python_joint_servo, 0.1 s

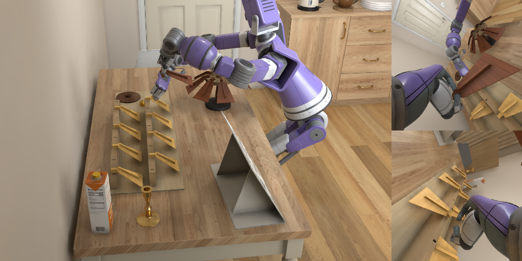R joints 108 18 -81 81 -109 43 135, 633 95 150, 61 5 -79, -11 99 -1, 5, tips 18 33 107, 18 62 108, 6 43 74, -10 40 66. L joints 146 62 -92 78 -53 81 103, 560 300 372, 39 0 -92, 0 100 0, 1, tips 19 -34 107, 18 -57 108, 6 -45 63, -10 -43 56. Torso joints 360. Base. Camera 339 2114 1147, 4 -86 -50, -100 -5 1
right.servo_j([1.890, 0.308, -1.418, 1.416, -1.905, 0.748, 2.362])
right.gripper.move(0.005)
right.move_thumb(0.018, 0.033, 0.107)
right.move_index(0.018, 0.062, 0.108)
right.move_middle(0.006, 0.043, 0.074)
right.move_ring(-0.010, 0.040, 0.066)
left.servo_j([2.555, 1.085, -1.605, 1.362, -0.927, 1.406, 1.793])
left.gripper.move(0.001)
left.move_thumb(0.019, -0.034, 0.107)
left.move_index(0.018, -0.057, 0.108)
left.move_middle(0.006, -0.045, 0.063)
left.move_ring(-0.010, -0.043, 0.056)
torso.move(0.360)
base.move(0.000, 0.000, 0.000)

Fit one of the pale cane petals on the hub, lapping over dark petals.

right.servo_j([1.890, 0.311, -1.418, 1.419, -1.906, 0.747, 2.363])
right.move_thumb(0.018, 0.032, 0.107)
right.move_middle(0.006, 0.043, 0.075)
left.servo_j([2.556, 1.084, -1.605, 1.363, -0.928, 1.406, 1.795])
left.gripper.move(0.000)
left.move_thumb(0.021, -0.052, 0.096)
left.move_index(0.022, -0.040, 0.097)
base.move(-0.005, 0.023, 0.119)
